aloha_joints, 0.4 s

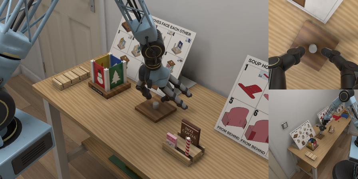R joints 20 33 0 120 31 17 25, 652 -176 69, 25 6 -97, 26 -97 1, 36, tips 0 -31 176, 30 125 157, 0 29 178, -30 122 159. Torso joints 515. Camera -317 -746 875, 68 47 -57, 57 -82 -1
[0.353, 0.584, -0.002, 2.090, 0.546, 0.288, 0.444, 0.24, 0.000, -0.031, 0.176, 0.030, 0.125, 0.157, 0.000, 0.029, 0.178, -0.030, 0.122, 0.159, 0.515]

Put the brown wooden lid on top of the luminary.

[0.385, 0.635, 0.039, 2.089, 0.564, 0.233, 0.415, 0.24, 0.000, -0.031, 0.176, 0.030, 0.124, 0.157, 0.000, 0.029, 0.179, -0.030, 0.125, 0.156, 0.515]
